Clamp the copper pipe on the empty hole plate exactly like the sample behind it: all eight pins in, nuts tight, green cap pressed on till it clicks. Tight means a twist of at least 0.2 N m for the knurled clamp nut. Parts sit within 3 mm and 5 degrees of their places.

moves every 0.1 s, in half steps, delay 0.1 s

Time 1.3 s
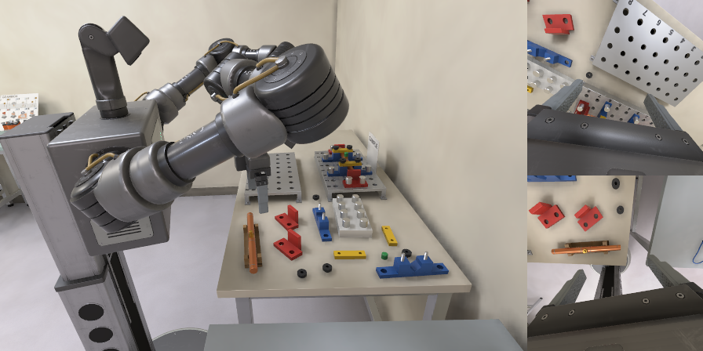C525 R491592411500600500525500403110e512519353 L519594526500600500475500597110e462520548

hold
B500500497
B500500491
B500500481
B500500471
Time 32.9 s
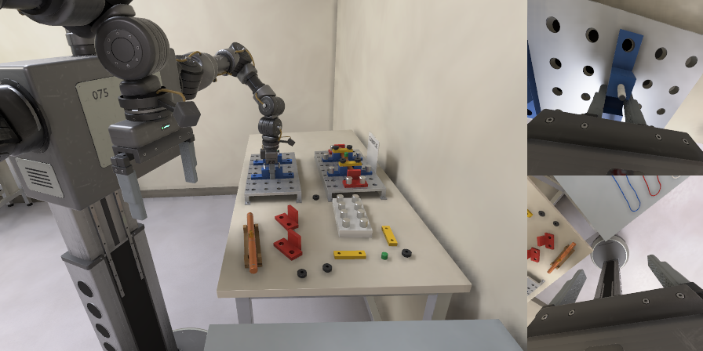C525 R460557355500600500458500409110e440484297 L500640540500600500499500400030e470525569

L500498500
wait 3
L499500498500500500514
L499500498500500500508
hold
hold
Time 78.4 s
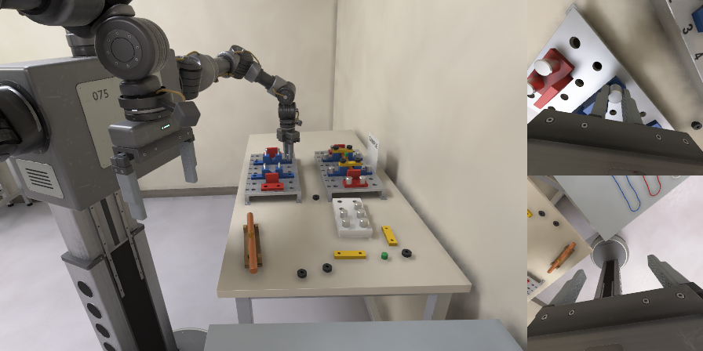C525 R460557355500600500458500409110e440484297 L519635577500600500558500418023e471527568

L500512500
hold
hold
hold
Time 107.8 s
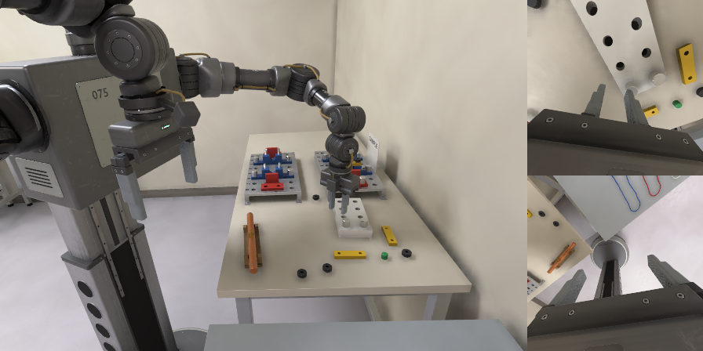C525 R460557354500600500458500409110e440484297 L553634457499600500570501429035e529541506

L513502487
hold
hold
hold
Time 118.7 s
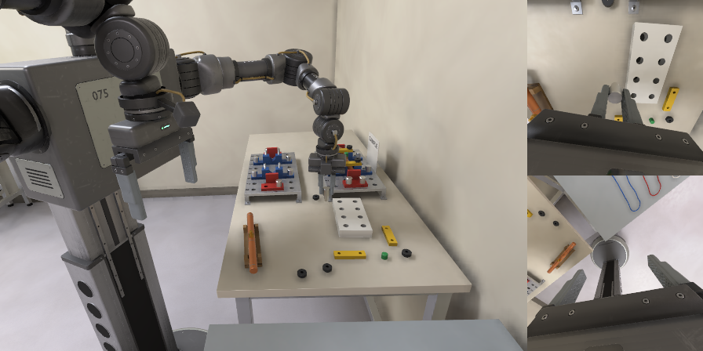C525 R460557355500600500458500409110e440484297 L541622470501600500597499475023e523530523

L386510592e428510601
L390510594e420506596
L393510599e405506599
L397510602
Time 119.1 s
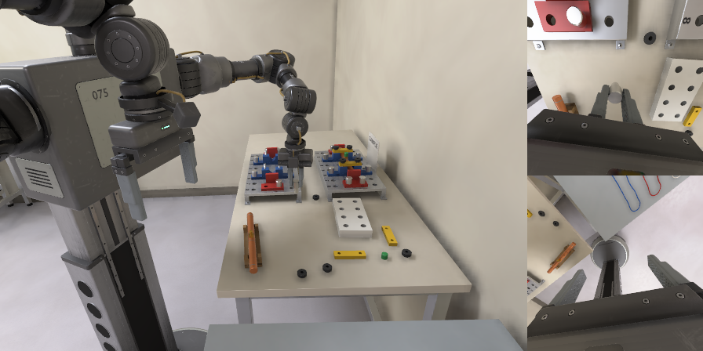C525 R460557354500600500458500409110e440484297 L518624489501600500597499475023e509531543

L405514599
L415516590
L437518568
L462518544
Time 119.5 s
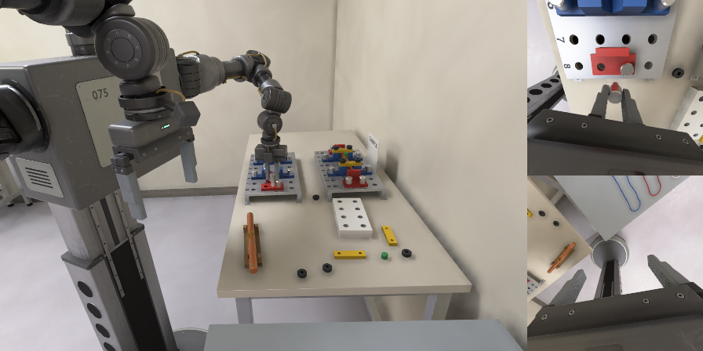C525 R459556355500600500458500409110e440484297 L498627509500600500597500475023e485531562

L483512521
hold
L502500499
hold
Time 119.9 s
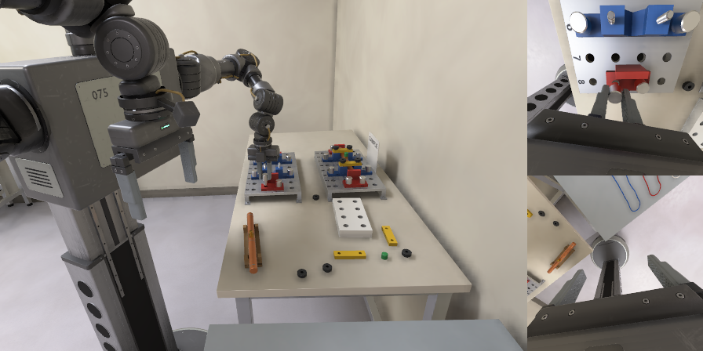C525 R459557355500600500458500409110e440484297 L493630515500600500597500475023e478530566

hold
L498502501
L500506500
L501510502
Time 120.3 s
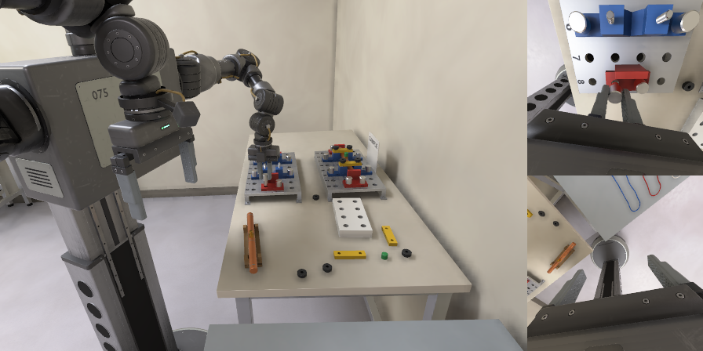C525 R459557355500600500458500409110e440484297 L493630515500600500597500475023e478531566

L501512502
L500512500
L500510500
L500510500
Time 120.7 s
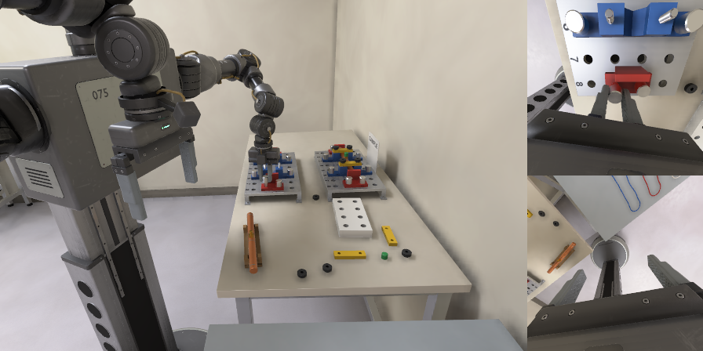C525 R460557355500600500458500409110e440484297 L493632515500600500597500475023e479531565

L500512500
L500512500
L500510500
L498510501
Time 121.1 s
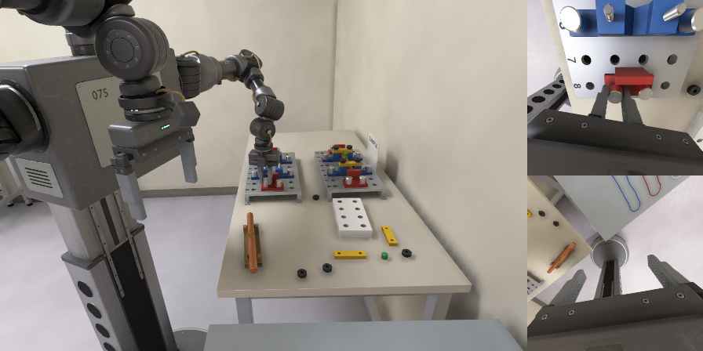C525 R460557355500600500458500409110e440484297 L494635515500600500597500475023e480531565

L498512501
hold
hold
L500500500
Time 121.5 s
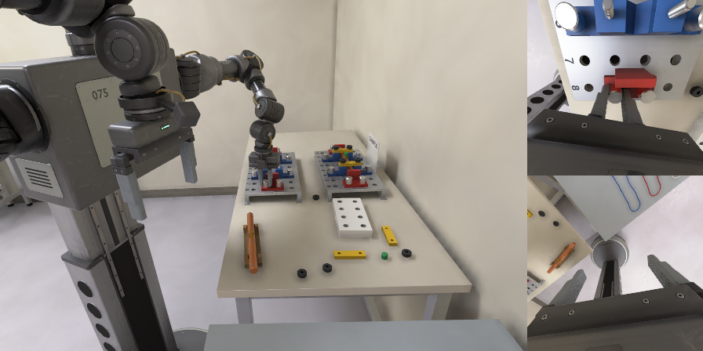C525 R460557355500600500458500409110e440484297 L493637515500600500597500475023e481532564

hold
hold
L500500500500500500515
L500500500500500500509
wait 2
L500492500
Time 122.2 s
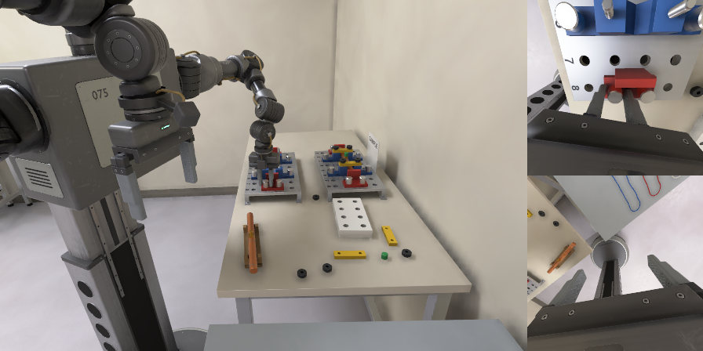C525 R460557355500600500458500409110e440484297 L493637515500600500597500475032e481532564

L500474500
L504460495500500500504
L513454484500498500500
L528458462500496500500
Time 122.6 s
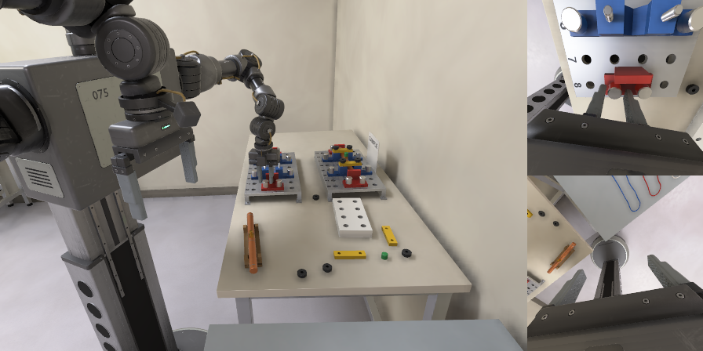C525 R460557355500600500458500409110e440484297 L494633515500600500597500475032e479531565

L552470430500494500500
L565486402501492502500
L566494379501488502500e642510392
L552500368500484500500e636504376
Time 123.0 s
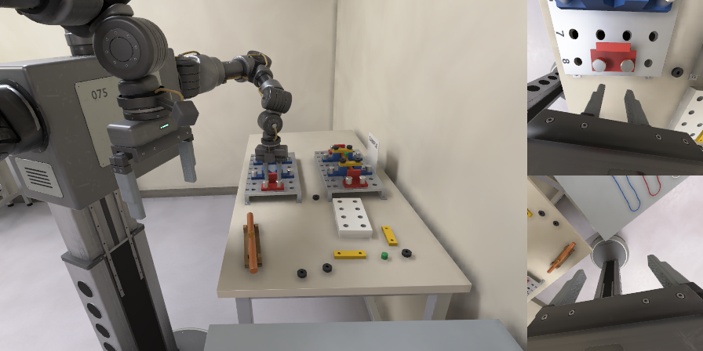C525 R459556355500600500458500409110e440484297 L502626502500600500598500479036e493532557

L531502362500480500500e623506363
L502506362500480500500e606516353
L476508365500480500500e595504339
L451510372500480500500e579506330
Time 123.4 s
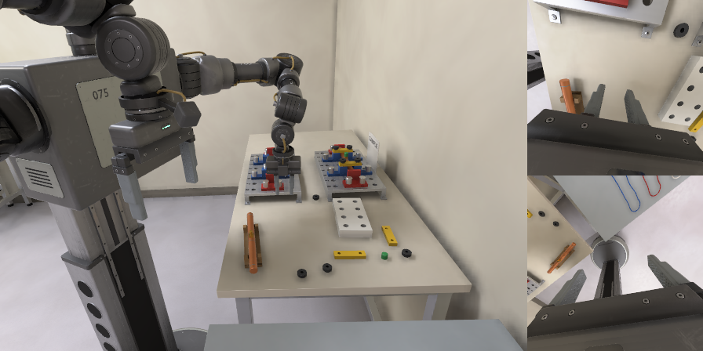C525 R460557354500600500458500409110e440484297 L510627475500600500600500491036e519534529

L431512380499480498500e562508318
L413514394500484500500e542510309
L402514406498488501500e520516309
L411514427498492501500
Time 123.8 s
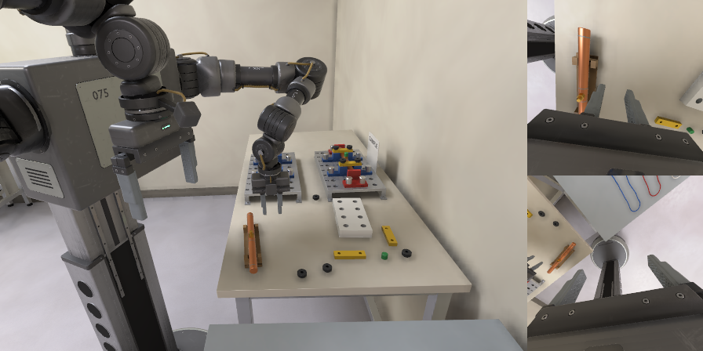C525 R460557354500600500458500409110e440484297 L497629450500600500600500504036e532536492

L433516453500494500500
L460512476500496500500
L483508492
L497502499
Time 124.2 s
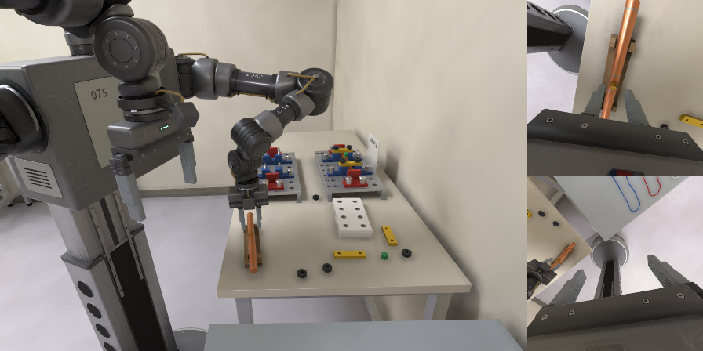C525 R459557354500600500458500409110e440484297 L482632439500600501600500509036e532541465

hold
hold
L500512500
L500526500
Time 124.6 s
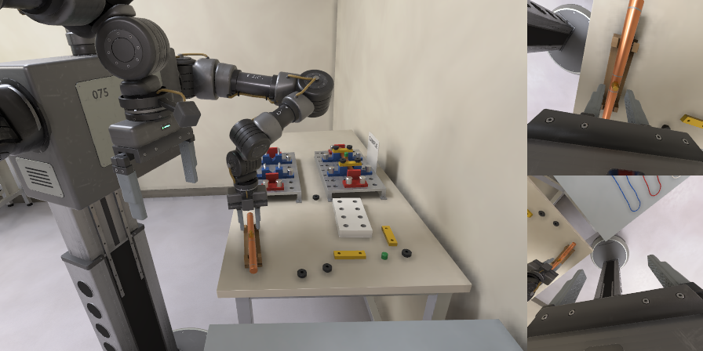C525 R460557355500600500458500409110e440484297 L482633439500600500600500509036e531541465

L501544502500502500500
L501554502
L501550502
L501538502
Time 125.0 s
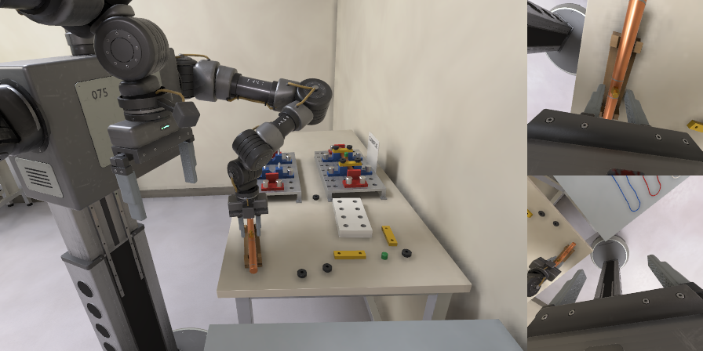C525 R459557354500600500458500409110e440484297 L482639439500600500600500508036e530549468

L500520500
hold
hold
L500498500500500500464
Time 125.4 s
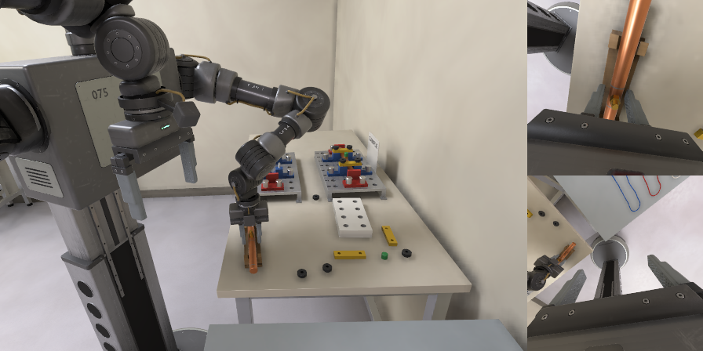C525 R459557354500600500458500409110e440484297 L482646439500600500600500508036e529553470

hold
hold
hold
hold
hold
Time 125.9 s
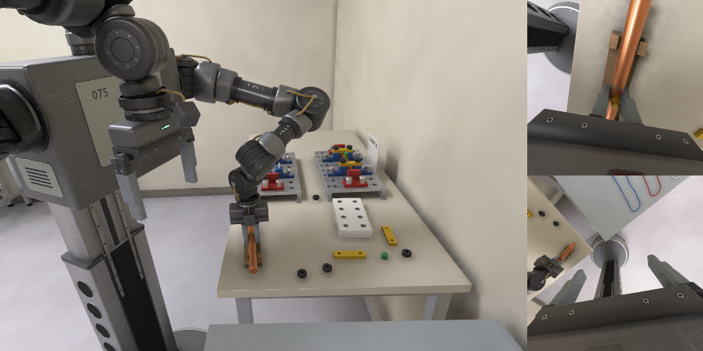C525 R460557355500600500458500409110e440484297 L482646439500600500600500508021e529553470

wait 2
L500482500
L504462502
L519444518
L540436543
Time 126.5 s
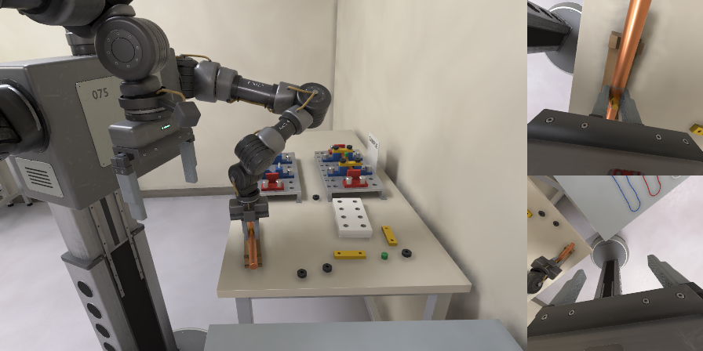C525 R460557354500600500458500409110e440484297 L483641439500600500600500508021e530550469

L565440572500502500500
L579448594e496430668
L583456611500502500500e475434691
L577460617500502500500
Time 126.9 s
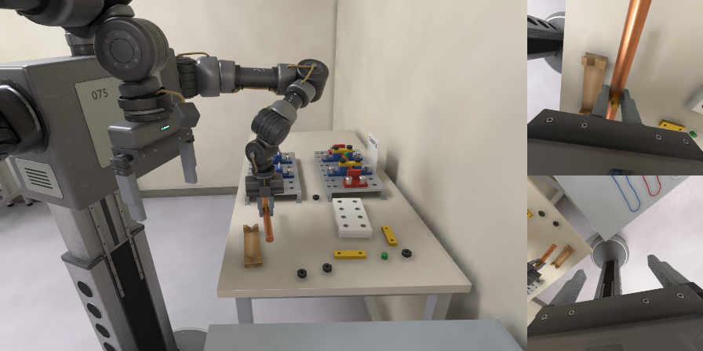C525 R460557354500600500458500409110e440484297 L496629455500600500600500507021e532537492

L568464621500504500500
L557466626
L545468633502504499500
L533470637502504499500
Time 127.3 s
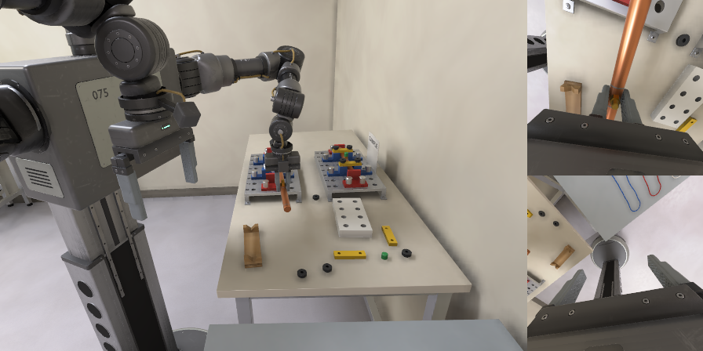C525 R460557354500600500458500409110e440484297 L510622480500600500600500505021e518528531

L522472642502504499500
L509474640500504500500
L493478641
L480480640502502499500
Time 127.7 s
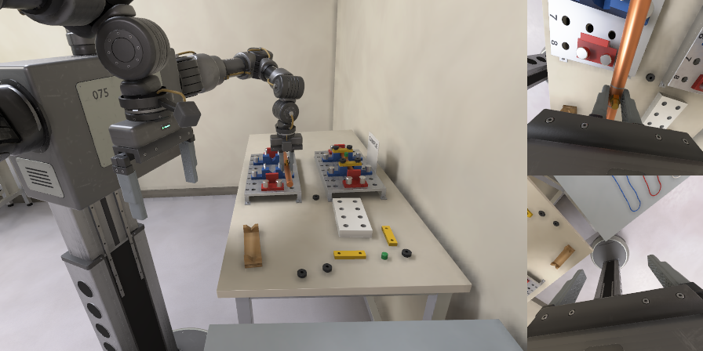C525 R460557355500600500458500409110e440484297 L514616509499600499600501501021e492528558

L466486640502502499500e362512560
L459490637502504499500e371490544
Re501498502 L450498631e386462530
L452506613e408446517
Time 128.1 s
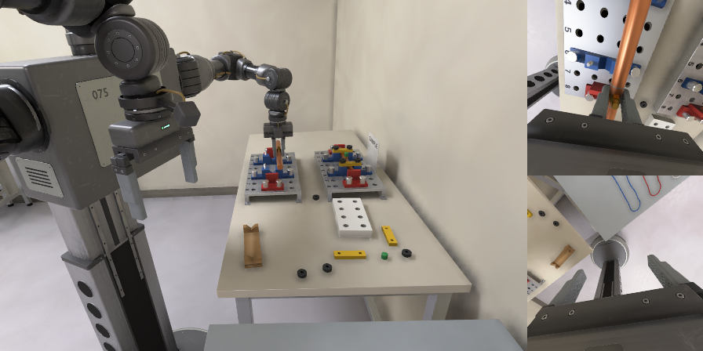C525 R460557355500600500458500409110e440484297 L508614534500600499600500500021e463530571

L461518583e441458508
L477522549
L490516521503502501500
hold
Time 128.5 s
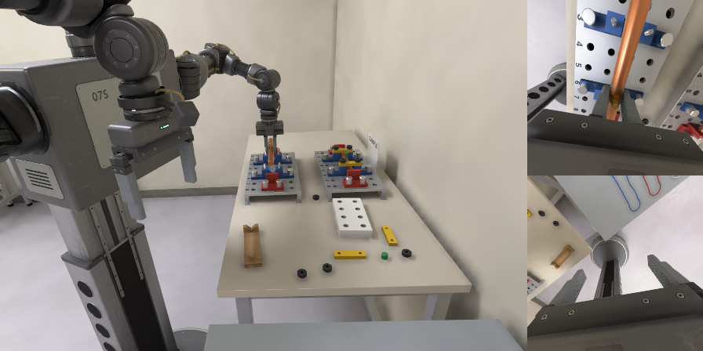C525 R459556355500600500458500409110e439484297 L499618552500600499600500499021e449523573

hold
hold
hold
hold
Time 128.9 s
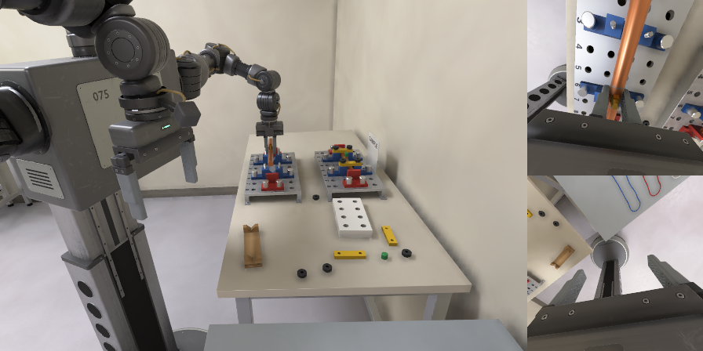C525 R460557355500600500458500409110e439484297 L499618553500600500600500498021e449522573

R499500498 L498500501500498500500 B500500498
R498500497 L495500503 B500500495
R495500496500502500500 L493498504 B500500492
R493500493 L492498506500498500500 B500500490
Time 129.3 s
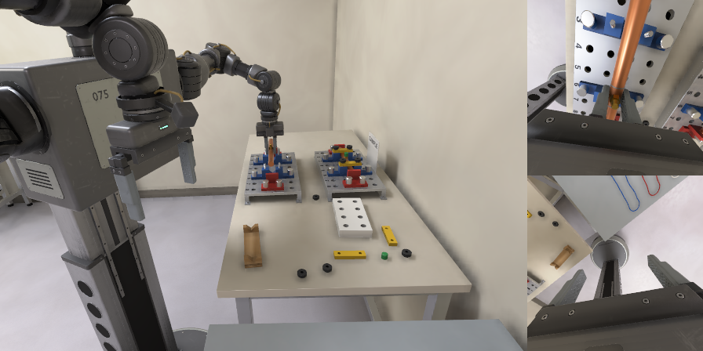C525 R459557354500600500458500409110e439484296 L500619553500600500600500498021e450522573

R491500494500502500500 L488498508 B500500488
R493500493500502500500 L483498511500496500500 B500500486
R494500494500504500500 L481498515500496500500 B500500484
R494500494 L477498520500494500500 B500500482
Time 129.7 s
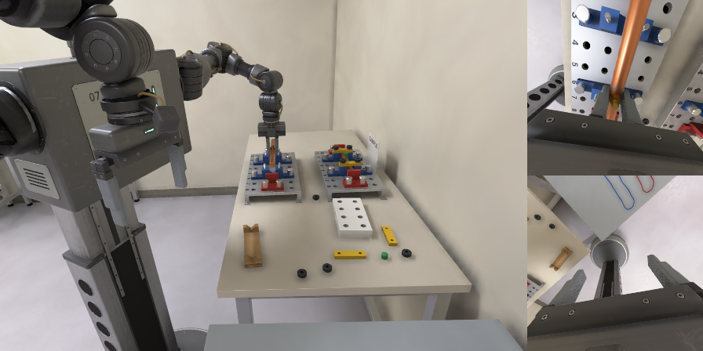C525 R455557351500600500453500412110e433484294 L502618551500600500600500497021e452522572

R493500497 L474498522500494500500 B500500480
R495500496 L469498525500492500500 B500500479
R495500496500502500500 L467498527500492500500e456498505 B500500478
R495500496 L464498529500492500500 B500500477
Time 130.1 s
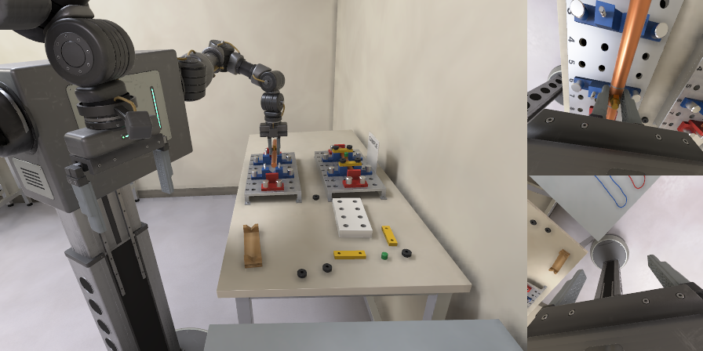C525 R449557347500600500447500415110e424484291 L503618549499600500600501496021e454520569

L462498530500492500500 B500500476
R496500498 L459498532500492500500 B500500476
L460498534500490500500 B500500475
L458498535500490500500 B500500475
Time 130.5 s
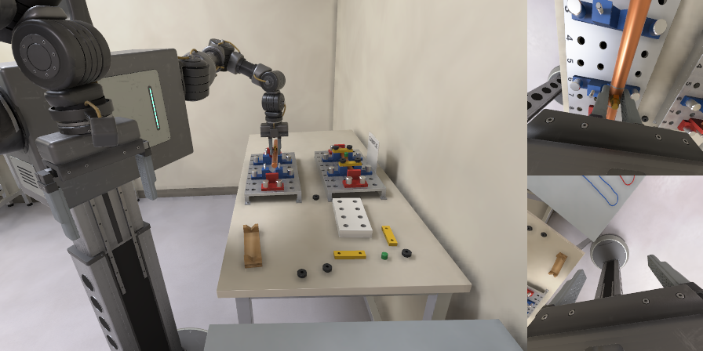C525 R443557343500600500440500420110e415484289 L504618549500600500600500495021e454519566

R497500499 L458498535500490500500 B500500475
L457498536502490499500e446496502 B500500476
R500500500 L458498535502490499500 B500500477
L457498536500492500500 B500500478
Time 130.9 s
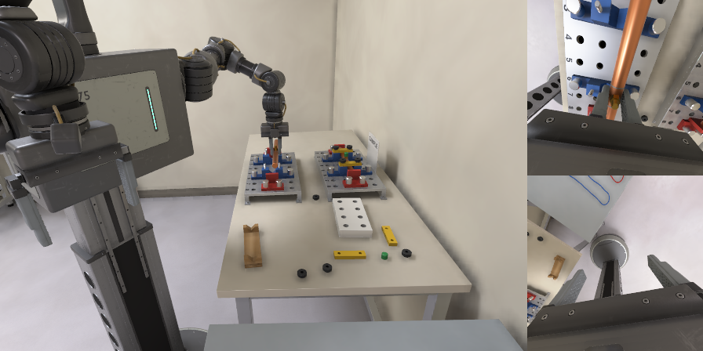C525 R436557340500600500435500424110e404484288 L505618548500600500600500495021e455518562

R503500501 L460498534500492500500 B500500479
R503500501 L462498533500490500500 B500500480
R503500501 L465498530500490500500 B500500482
R504500502500498500500 L467498529500492500500 B500500484
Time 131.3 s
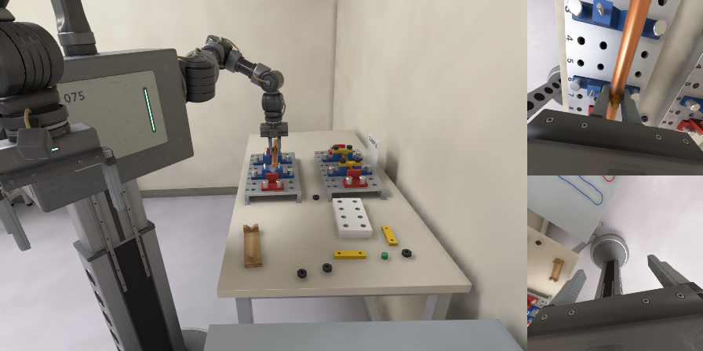C525 R431557338500600500430500428110e396484288 L504618549500600500600500495021e453516559

R506500501 L468498528500494500500e466500499 B500500486
R506500501500498500500 L471498524500494500500 B500500488
R506500501 L473498520500494500500 B500500490
R507498503500498500500 L478498517500494500500 B500500493
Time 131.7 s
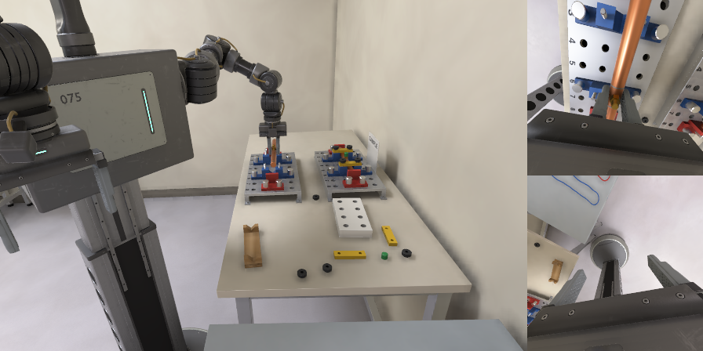C525 R429557337500600500429500430110e391484289 L503618550500600500600500496021e452516556

R507500503 L483500514500496500500 B500500495
R507500503500498500500 L486500512
R507500503500498500500 L488498510500498500500
R506500501 L491498508
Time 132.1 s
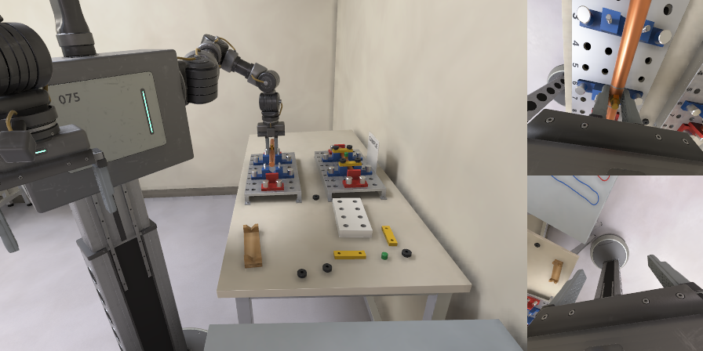C525 R429557337500600500428500430110e391484289 L501619551500600500600500497021e450515555

R504500499500498500500 L492498506500498500500
hold
R500500500
hold
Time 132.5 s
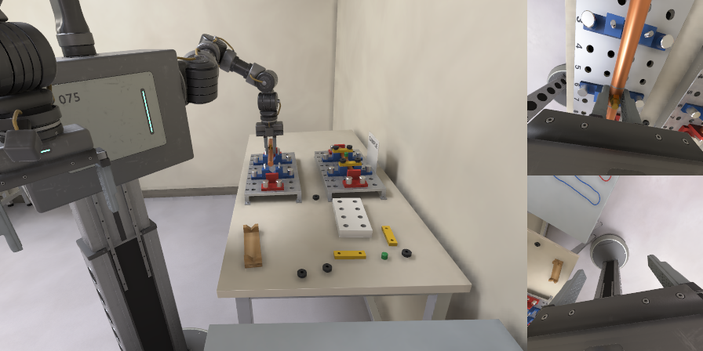C525 R430557337500600500429500429110e392484290 L499618553500600500600500499021e449515555

hold
L501514512
L504528524
L504538528
L506534527
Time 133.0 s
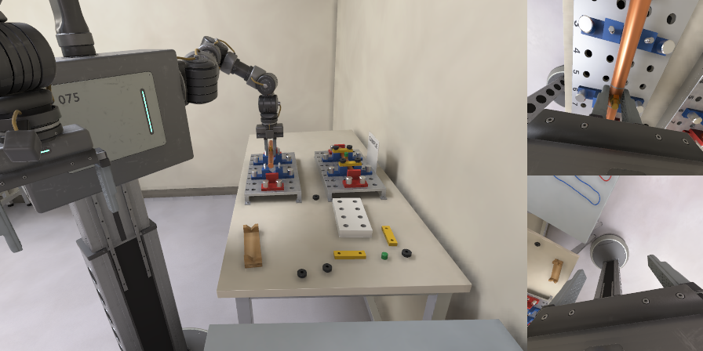C525 R430557337500600500429500429110e392484290 L500622556500600500600500499021e449517555

L502522518
hold
hold
hold
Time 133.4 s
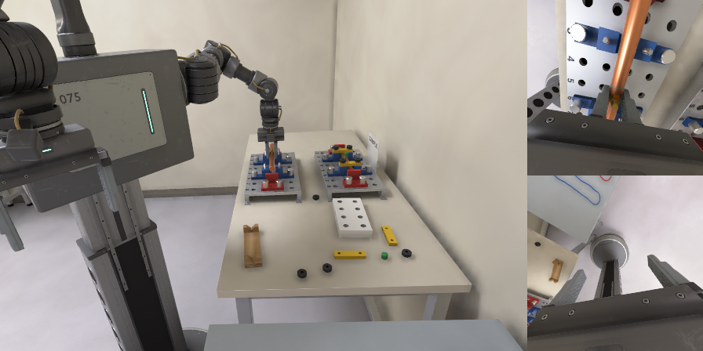C525 R430556337500600500429500429110e392484290 L500627559500600500600500499021e451521556

hold
hold
hold
L500504500
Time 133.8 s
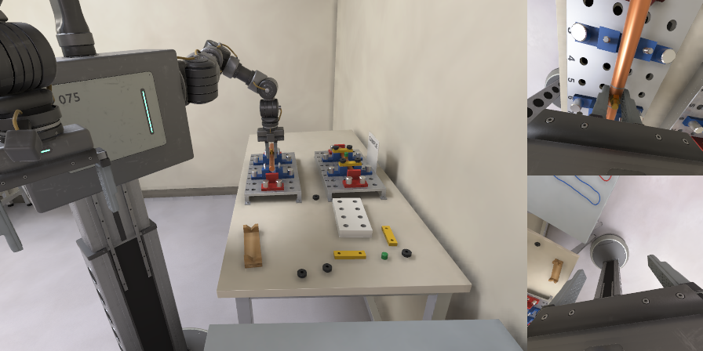C525 R430556337500600500429500429110e392484290 L500626559500600500600500499021e451520556

L500508500
L500510500
L500510500
L500510500
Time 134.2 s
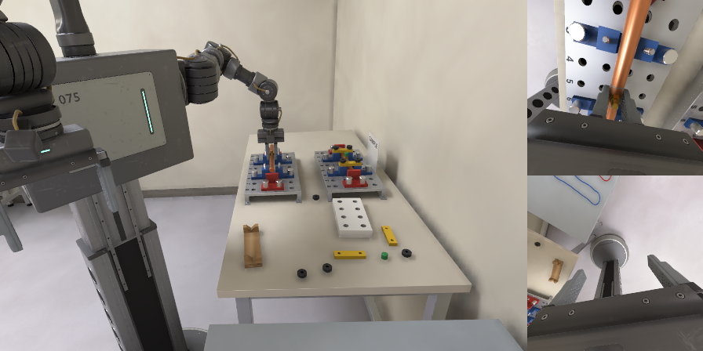C525 R430557337500600500429500429110e392484290 L500628559500600500600500499021e451522556

L500510500
L499510498
L499510498
L500510500
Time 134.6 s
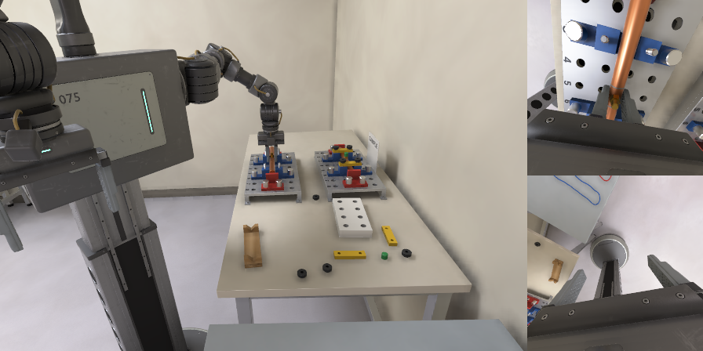C525 R430556337500600500429500429110e392484290 L500631559500600500600500498021e452523556

L500510500
L500510500
L499510498
L499510498
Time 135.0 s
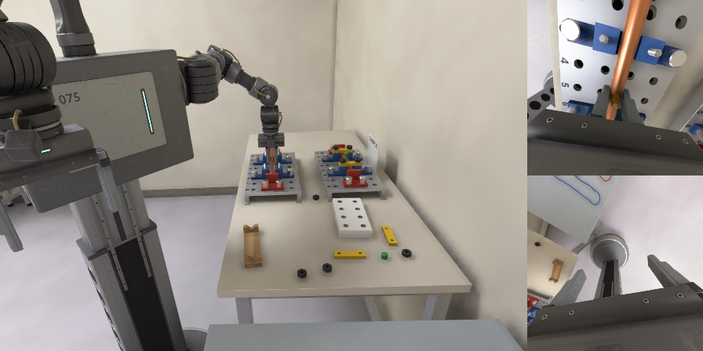C525 R430556337500600500429500429110e392484290 L501633559500600500600500498021e452525556

L498510501
L498510501
hold
hold
